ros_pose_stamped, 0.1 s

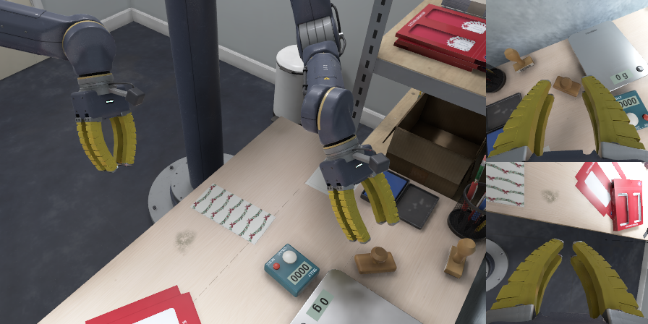R 562 -246 859, 53 1 -85, 57 -74 34, 15. L 800 206 814, 67 23 -71, 32 -95 0, 53. Camera 1158 -138 1434, -68 17 -71, 25 97 0
right_pose: {position: {x: 0.5621, y: -0.2463, z: 0.8590}, orientation: {x: 0.898, y: 0.345, z: 0.257, w: 0.092}}
right_gripper: {position: 0.0151}
left_pose: {position: {x: 0.8002, y: 0.2060, z: 0.8136}, orientation: {x: -0.912, y: -0.149, z: -0.377, w: 0.062}}
left_gripper: {position: 0.0526}

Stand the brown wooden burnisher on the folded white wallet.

right_pose: {position: {x: 0.5614, y: -0.2461, z: 0.8589}, orientation: {x: 0.898, y: 0.346, z: 0.258, w: 0.092}}
right_gripper: {position: 0.0140}
left_pose: {position: {x: 0.8033, y: 0.2087, z: 0.8120}, orientation: {x: -0.911, y: -0.156, z: -0.376, w: 0.065}}
left_gripper: {position: 0.0520}
